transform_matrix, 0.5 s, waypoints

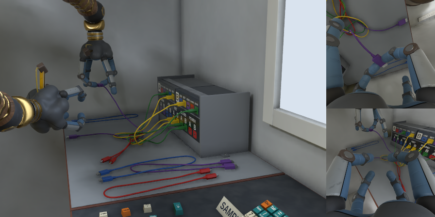R 480 -10 981, 55 82 -17, 52 -49 -70, 55, tips 0 -37 179, 37 0 179, 0 37 179, -37 0 179. L 593 281 988, 0 1 -100, -93 -36 0, 14, tips 0 16 161, 116 0 177, -1 -17 161, -116 0 177. Base. Camera 460 -1056 1209, 27 93 -23, 96 -29 -3
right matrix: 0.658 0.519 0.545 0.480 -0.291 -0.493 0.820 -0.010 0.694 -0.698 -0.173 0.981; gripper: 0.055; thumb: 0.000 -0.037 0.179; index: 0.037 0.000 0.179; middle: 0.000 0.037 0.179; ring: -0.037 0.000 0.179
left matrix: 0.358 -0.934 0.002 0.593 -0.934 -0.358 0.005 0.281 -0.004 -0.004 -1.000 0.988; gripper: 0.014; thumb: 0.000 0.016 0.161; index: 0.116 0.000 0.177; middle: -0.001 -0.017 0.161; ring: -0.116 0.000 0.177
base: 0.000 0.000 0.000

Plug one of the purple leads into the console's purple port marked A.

right matrix: 0.658 0.519 0.545 0.480 -0.290 -0.493 0.820 -0.009 0.694 -0.698 -0.174 0.981
left matrix: -0.278 -0.961 -0.006 0.618 -0.961 0.278 -0.002 0.155 0.004 0.005 -1.000 0.995; gripper: 0.000; thumb: 0.000 0.004 0.151; index: 0.116 0.000 0.176; middle: 0.000 0.003 0.145
